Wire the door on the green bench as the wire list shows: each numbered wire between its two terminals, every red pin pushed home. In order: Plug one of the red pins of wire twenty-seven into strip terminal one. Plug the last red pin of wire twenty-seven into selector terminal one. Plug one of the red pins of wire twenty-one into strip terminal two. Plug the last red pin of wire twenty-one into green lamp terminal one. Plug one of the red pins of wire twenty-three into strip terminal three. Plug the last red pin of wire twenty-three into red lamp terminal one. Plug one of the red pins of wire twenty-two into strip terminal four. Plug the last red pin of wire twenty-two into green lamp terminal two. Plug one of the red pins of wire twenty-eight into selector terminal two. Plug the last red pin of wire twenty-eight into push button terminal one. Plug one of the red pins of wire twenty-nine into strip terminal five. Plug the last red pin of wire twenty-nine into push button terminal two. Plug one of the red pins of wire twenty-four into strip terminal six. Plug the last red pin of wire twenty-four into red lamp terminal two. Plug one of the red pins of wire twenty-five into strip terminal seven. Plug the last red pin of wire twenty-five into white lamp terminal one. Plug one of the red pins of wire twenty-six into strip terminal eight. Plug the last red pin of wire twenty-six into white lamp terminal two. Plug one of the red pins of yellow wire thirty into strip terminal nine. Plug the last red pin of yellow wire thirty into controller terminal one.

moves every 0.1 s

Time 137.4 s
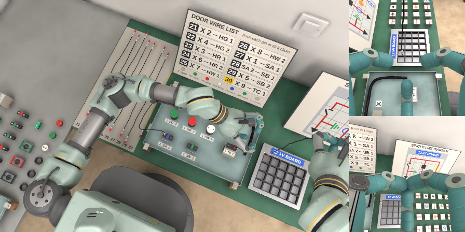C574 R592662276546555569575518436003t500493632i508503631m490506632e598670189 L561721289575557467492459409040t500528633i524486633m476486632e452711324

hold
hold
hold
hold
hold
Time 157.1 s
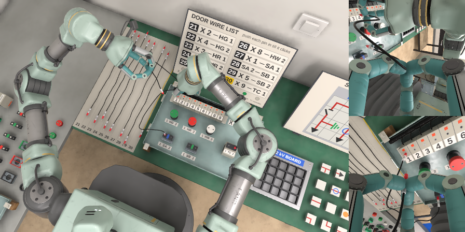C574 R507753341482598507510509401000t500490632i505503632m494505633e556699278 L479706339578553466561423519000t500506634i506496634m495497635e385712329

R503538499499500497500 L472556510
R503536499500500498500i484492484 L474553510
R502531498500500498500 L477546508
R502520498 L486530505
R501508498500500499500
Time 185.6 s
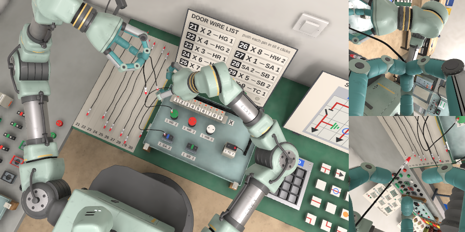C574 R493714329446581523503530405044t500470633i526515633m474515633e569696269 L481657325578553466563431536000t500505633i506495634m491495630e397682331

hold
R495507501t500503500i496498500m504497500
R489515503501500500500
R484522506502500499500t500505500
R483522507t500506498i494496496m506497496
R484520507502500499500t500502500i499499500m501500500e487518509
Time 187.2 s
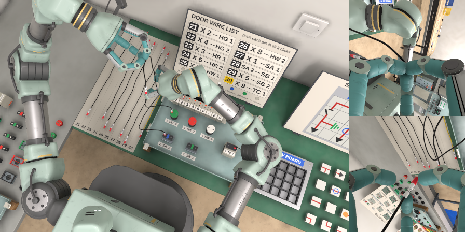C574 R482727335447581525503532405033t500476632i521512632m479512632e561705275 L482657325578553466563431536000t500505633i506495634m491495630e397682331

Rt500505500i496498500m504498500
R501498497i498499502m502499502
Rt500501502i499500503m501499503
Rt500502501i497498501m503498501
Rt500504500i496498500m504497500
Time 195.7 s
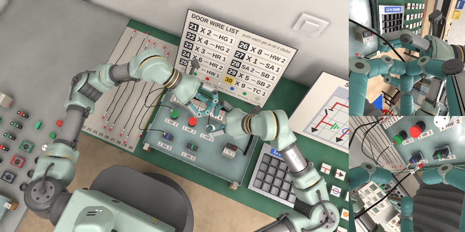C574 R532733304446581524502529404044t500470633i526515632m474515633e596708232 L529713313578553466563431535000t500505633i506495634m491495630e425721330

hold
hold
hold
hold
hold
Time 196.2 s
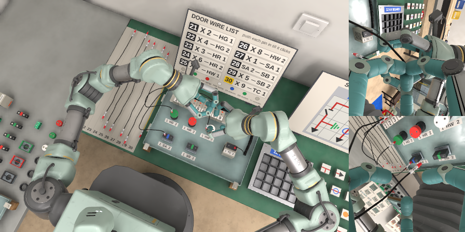C574 R533733304446581524502530405044t500470633i526515632m474515633e596708232 L529713312578553466563431535000t500505633i506495634m491495630e425721330

L498498500
R497499500 L497498500
hold
R497499500 L497499500
hold
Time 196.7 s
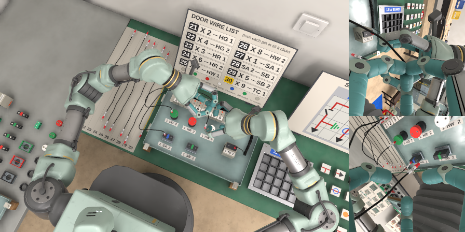C574 R532733305446581524502530405044t500470633i526515632m474515633e596708232 L528713313578553466563431535000t500505633i506495634m491495630e425721330

hold
hold
hold
hold
hold
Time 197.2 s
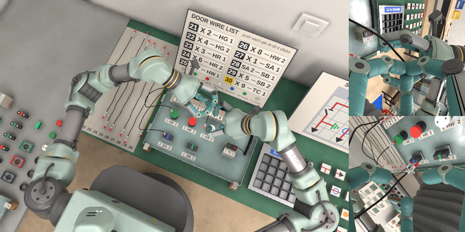C574 R532733305446581524502530405044t500470633i526515632m474515633e596708232 L528713313578553466563431535000t500505633i506495634m491495630e425721330

hold
R495509499494500502500t500503500i496497500m504498500
R491519499490500505500
R487526500488500506500t500504500
R486524502491500505500t500506498i495497497m506497497
R484519502t500502500i499500500m501500500
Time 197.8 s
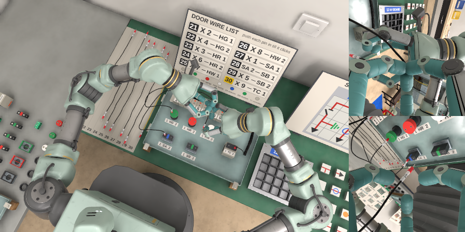C574 R529741305441580514501518402033t500475632i521512632m479512632e594713235 L528713313578553466563431535000t500505633i506495634m491495630e425721330

R483514503498500501500t500504498i493496497m507496497
R487508501t500499501i502501502m498501502
hold
Rm496502502
hold
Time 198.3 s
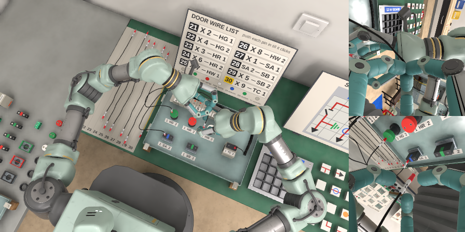C574 R524745305440579513501516401033t500476633i521512633m479512633e592715238 L528713313578553466563431535000t500505633i506495634m491495630e425721330

hold
R499498500
Rt500503500i497499500m503498500
R497499501t500505498i494497497m506497497
R495501501t500502500i498499500m502499500
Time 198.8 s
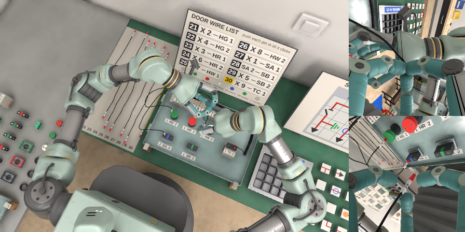C574 R524745306440579513501516401026t500479632i518511631m482511632e592715238 L528713313578553466563431535000t500505633i506495634m491495630e425721330

Rt500504500i496498500m504498500
Ri497498501m503498501
Rt500503500m504498500
Rt500503500i496497500m504497500
Rt500504500i496497500m504497500
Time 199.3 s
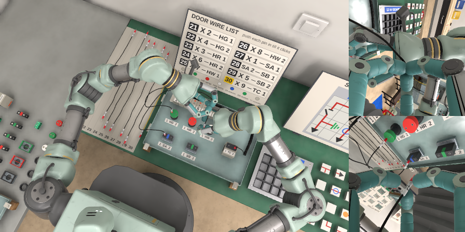C574 R524746306440579513501516401016t500483632i514508632m486508632e592716239 L528713313578553466563431535000t500505633i506495634m491495630e425721330

Rt500504500i496498500m504498500
Rt500504500i496498500m504498500
Rt500504500i496498500m504498500
Rt500504500i496498500m504498500
Rt500504500i496497500m504497500
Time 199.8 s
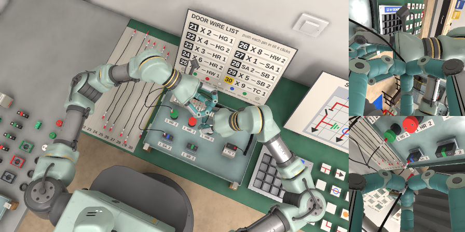C574 R524746306440579513501516401004t500489633i508505633m491505633e592716239 L528713313578553466563431535000t500505633i506495634m491495630e425721330

Rt500499500i496497500m500500499
Rt500501499i498499499m502498498
Rt500509494i490495491m512493490
Rt500516488i483491482m520488482
R495501503499499496500t500514490i485492485m517489484 L492504504
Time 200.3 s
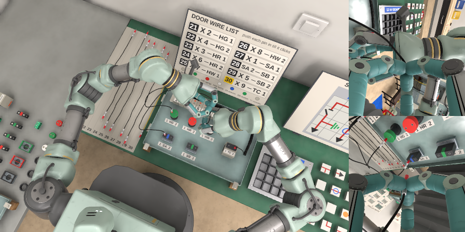C574 R524746306440579513501516401000t500491632i506503631m493505632e592716239 L528713313578553466563431535000t500505633i506495634m491495630e425721330

R489504510499499489500t500512491i485492486 L479513513
R484507517498499482500m516489485 L466523522
R481509521498499478500 L458527527
R480511521498499477500 L456531527
R482515520498498478500 L457534525
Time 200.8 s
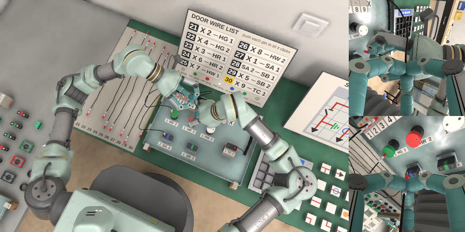C574 R518751314464593509507512401000t500491632i506503632m493505632e584708253 L513725323578553466563431535000t500505633i506495634m491495630e410727329

R485519516498498480500 L461539521
R490524511498499484500 L465544517
R493526506499499488500 L469547513
R497527503500500492500 L473547509
R498522501500500495500 L480536506
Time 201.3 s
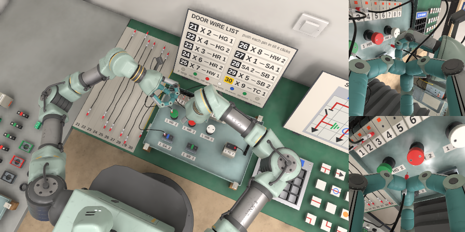C574 R514762318484599506511508401000t500491632i506503632m493505632e574705265 L499745330578553466563430535000t500505633i506495634m491495630e394737324

L489520502
R500504499m516488485 L496506500
L500500498
hold
hold
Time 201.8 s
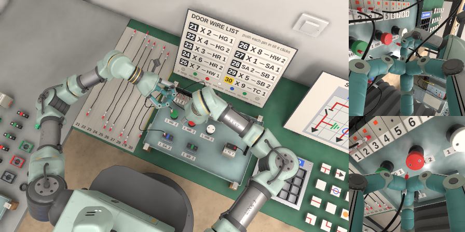C574 R514764318486599506511508401000t500491632i506503632m493505632e573707265 L497748331578553466563431535000t500505633i506495634m491495630e391739322

hold
hold
R501498498 L502498498
hold
Ri484493486m515487485 L502498497
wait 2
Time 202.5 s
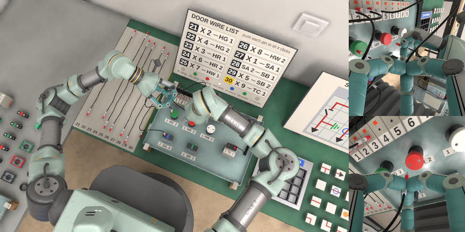C574 R515764318485599506511508401000t500491632i506503632m493505632e573707265 L497748331578553466563431535000t500505633i506495634m491495630e391739322

hold
R502506499499500500500
R503514499
R502516499498500500500
R500511499498500500500
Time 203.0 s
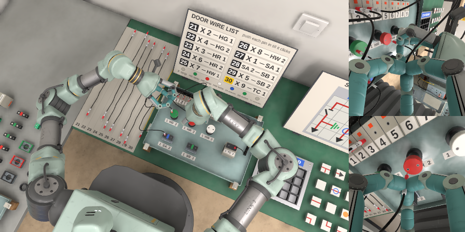C574 R515768318485599505511506401000t500491632i506503632m493505632e573709265 L497748330578553466563431535000t500505633i506495634m491495630e391739322

R499505499
R498504498
R497503497 Lt500500498i498503497m499500500
R497503497 L500498499t500506499i504499498m496498501
R499504497 Lt500511500i508497499m494497502
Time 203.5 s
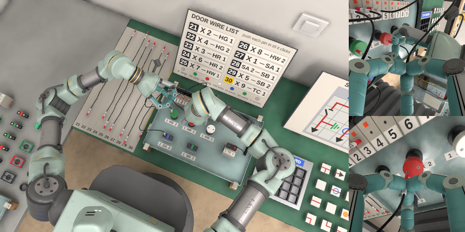C574 R514771318486599503510505401000t500491632i506503632m493505632e572710266 L497748330578553466563431535002t500507632i507495632m490494631e391739322

R501505498 Lt500511501i508496500
R501506499t500513490i485493487m515486484 Lt500506500
R501508499 L498497499
R500511499t500514490i484490484m519489483 L490492503
R501515499t500516488i482489482m521487480 L479486508
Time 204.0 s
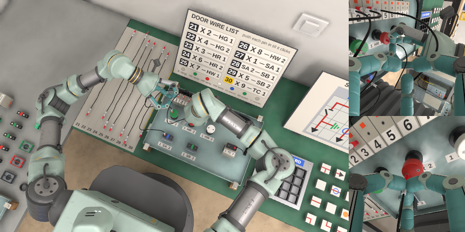C574 R514773318485599504511505401000t500491632i505503631m493505632e572712265 L496747331578553466563431535018t500517632i515492632m485492632e390739322

R500513499t500517486i480488479m523486477 L465482515499497502500
Rt500518486i479488478m524486476 L456482518498493505500
R500510498t500518486 L454489519497489509500e467484494
L457498516496486512500
L461505514496484513500
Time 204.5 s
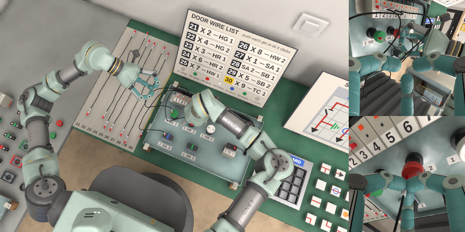C574 R514774318485599504510506401000t500491631i506503631m493506632e572712265 L479742338576559473564437544018t500517632i515491632m485492632e377732320

L463508513496483514500
L464508513496483514500
L464508513495483514500
L464508513495483514500
L464508513496483514500
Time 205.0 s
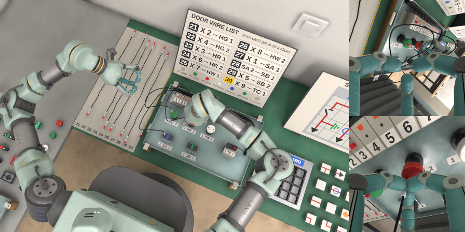C574 R514774318485599504510506401000t500491631i506503631m493506632e572713265 L462746345567573488561455565018t500517632i515491632m485492632e366725316

L465508513496483514500
L465508513496483514500
L466508513496483514500
L466508512496484514500
L467510512496484514500
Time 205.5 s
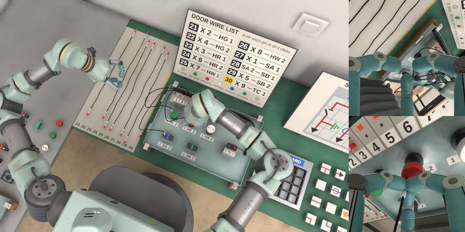C574 R514774318485599504510506401000t500491631i506503631m493506632e572713265 L445751351552585499549471582018t500517632i515491632m485492632e359719314

L468510512496483514500
L470512511496483514500
L472512511496483514500
L473514510495483514500
L475515509495483514500
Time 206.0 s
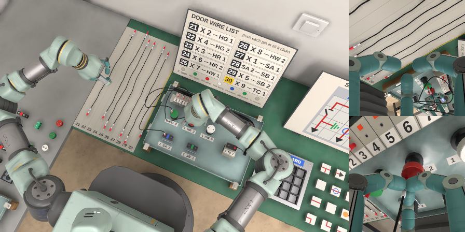C574 R514774318485599504510506401000t500491631i506503631m493506632e572713265 L431757357533594504531486594018t500517632i515491632m485492632e357716313

L478517508496483514500
L482519507496483514500
L485521505496483514500
L487522504496483514500
L488523504496484513500
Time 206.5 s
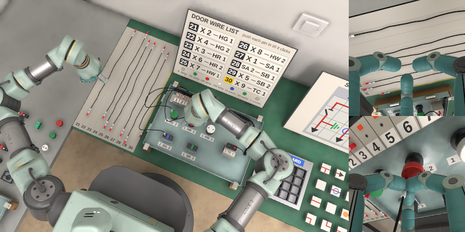C574 R514774318485599504510506401000t500491631i506503631m493506632e572713265 L422766360512599503507497600018t500517632i515491632m485492632e360716315

L489521504497486512500
L492514502498490508500
hold
hold
hold
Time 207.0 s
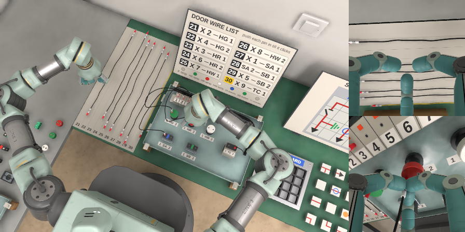C574 R514774318485599504510506401000t500491631i506503631m493506632e572713265 L418772361500600500493500600018t500517632i515491632m485492632e363717317

R500503498t500514490i483490485m519487483 L501502500500508500500
R500499498t500505497i493496495m507495495 L501505500500516500500
R500498498t500499500i501500500m500501500 L501508500500522500500
R500498498t500498500i502501500m498501500 L501508499500523500500
Rt500496500i503502500m497502500 L500508499500522500500
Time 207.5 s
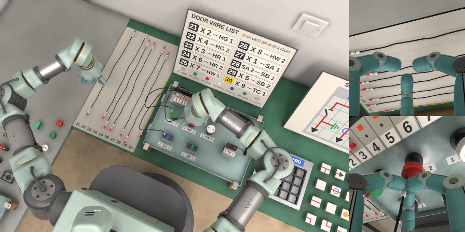C574 R514774318485599503510505401002t500490632i506503631m493507633e572712265 L418775361500600500515500599018t500517632i515491632m485492632e363717317

R500496498t500500499i501500500m500499500 L500507499500522500500
R501485498t500496500i505503500m496502500 L500507499500522500500
R502473498t500487501i513508501m488505500 L500507499500523500500
R503462498t500479502i520512502m481509501 L501508499500523500500
R503460498t500480508i523514512m477512511 L500508499501523500500
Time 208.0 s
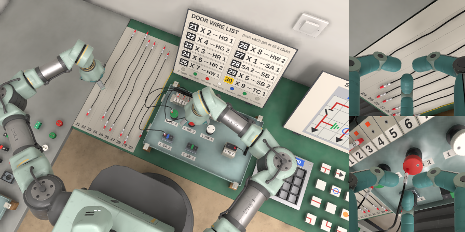C574 R515767318486599504510505401029t500476633i518510632m481512633e573707265 L418779362500600499548500588018t500517632i515491632m485492632e363717317

R502464497500500501500t500478513i520512513m479511513 L501508499501522500500
R502471497501500502500i515509511m485508510e502488499 L500508499501522500500
R502477497t500492506e503492498 L500508499500522500500
R503479498501500502500e503493498 L500508499500522500500
R503480498501500502500e503492498 L500508499500522500500
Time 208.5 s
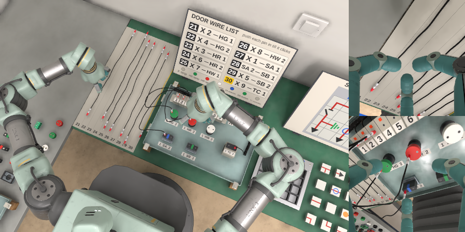C574 R516754317484599505510506401077t500454647i541523646m460523646e574701264 L418784362500600500575500566018t500517632i515491632m485492632e363718317

R503478498501500502500t500499500e503492497 L501507500500522500500
R503480497501500502500 L501507499500523500500
R502481497501500503500t500499500 L501509498500523500500
R502481498501500503500 L500508499500523500500
R502479498 L500508500501522500500
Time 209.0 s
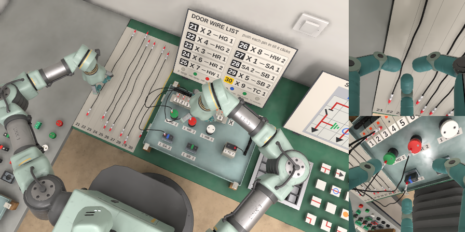C574 R516746317480598506510508401078t500453647i541524646m460523646e576697263 L418788362500600500593500536018t500517632i515491632m485492632e364718318

R503479498502500502500 L500510500501522500500
R503479497502500502500 L501512499501521500500
R503480497501500503500 L500514498500517500500
R503480497501500503500 L501515498500512500500
R503480498501500503500 L500515499500507500500
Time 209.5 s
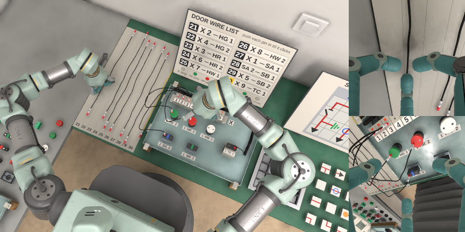C574 R517737317476597508510510401078t500453647i541524646m460523646e578693261 L418794362500600500600500508018t500517632i515491632m485492632e365720318

R502480498502500503500 L500514499t500496500i496502500m503502500
R500480499502500503500 L500509499t500495500m504502500
R499479500502500504500 Lt500495500i496502500m504502500
R495476502503500506500 Lt500496500i496503500m499499501
R491472505504500508500 Lt500496500i496503500
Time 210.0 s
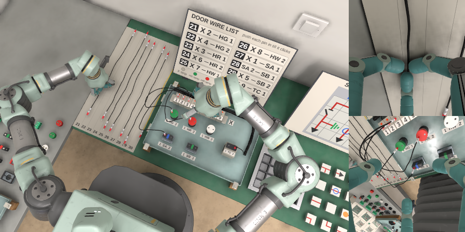C574 R517728317471595511509514401078t500453647i541524646m460523646e579690259 L418797362500600500600500505008t500511632i510494633m489494631e365722318

R483466509506500512500 Lt500496500i496503500
R477462512508500516500 Lt500496500i496502500
R477464512508500516500 Lt500496500i496502500
R481470510507500513500 Lt500495500i496503500
R488481506504500508500 Lt500495500i495503500
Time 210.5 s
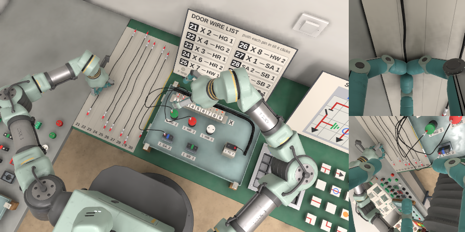C574 R508713322453586520505525403078t500453647i541524646m460523646e577691261 L418797362500600500600500505003t500506633i506496633m487492631e366721318

Lt500499499i498502499m500500501
Lt500496497i495504496m504503499
L499501498t500495496i494505495m505503498
L500492498
L500482498
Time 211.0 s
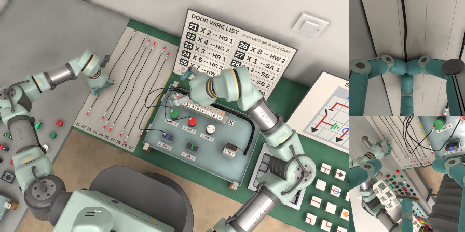C574 R506711323450584521504527404078t500453647i541524646m460523646e577691262 L418797363500600500600500505002t500506633i506496634m488493632e366721318

L501471500500502500500
L501463501500505500500
L502456502500508500500i493505495
L503449503500511500500
L504445505500513500500
